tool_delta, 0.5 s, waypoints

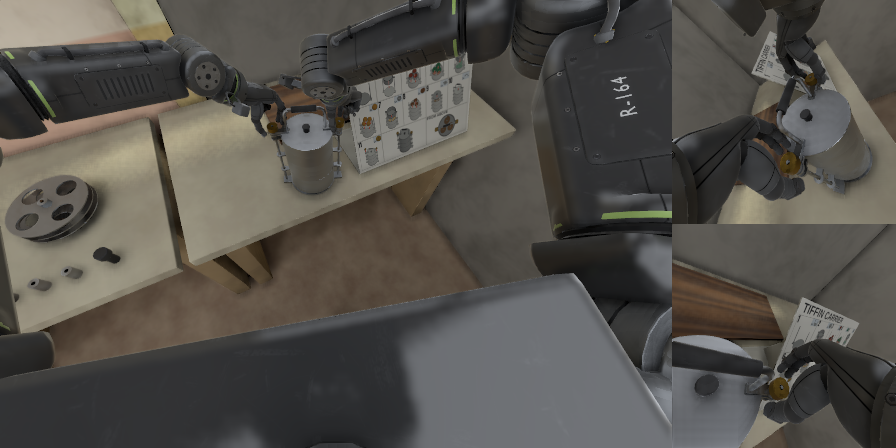R 6 410 486, -1 100 0, 41 0 91, 40, tips 12 13 105, 20 65 105, 6 66 105, -8 34 55, -18 33 48. L -150 410 467, 2 100 0, -63 1 -78, 40, tips 13 -13 104, 20 -66 106, 5 -66 105, -8 -33 54, -18 -32 49. Base. Camera 616, 0 89 45, 100 0 0

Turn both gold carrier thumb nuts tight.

R493510494524547456499t499500500i500500500m500500500r500500500l501500502 L493508493521546460501t500500500i500500500m500501500r500500500l500500500 B500500500
